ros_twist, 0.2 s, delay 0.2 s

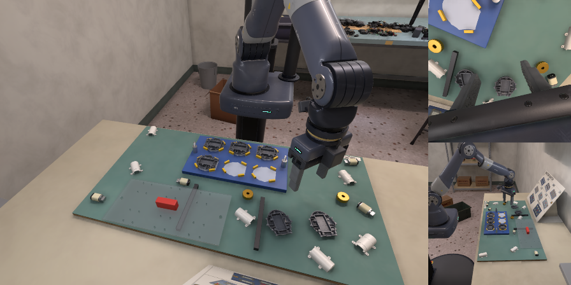R 556 206 88, -1 1 -100, -66 75 1, 69. Base. Camera 938 106 476, -74 -22 -63, -27 96 -3

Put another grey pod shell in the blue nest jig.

twist: {linear: {x: 0.074, y: 0.053, z: -0.094}, angular: {x: 0.01, y: 0.00, z: -0.48}}
gripper: {position: 0.069}
cmd_vel: {linear: {x: 0.000, y: 0.000}, angular: {z: 0.00}}
